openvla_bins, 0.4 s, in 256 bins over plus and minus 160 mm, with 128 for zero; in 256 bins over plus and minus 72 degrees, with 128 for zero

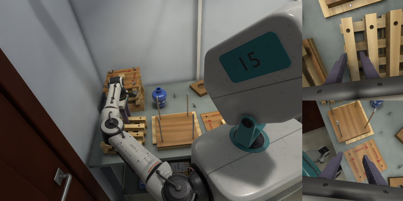R 329 4 800, -21 60 78, 46 -64 61, 60. L -135 106 1082, 14 74 65, -9 67 -74, 42. Base. Camera 846, -14 -74 -66

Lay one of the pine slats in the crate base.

128 128 128 128 128 128 120 128 128 128 128 128 128 0 128 128 128
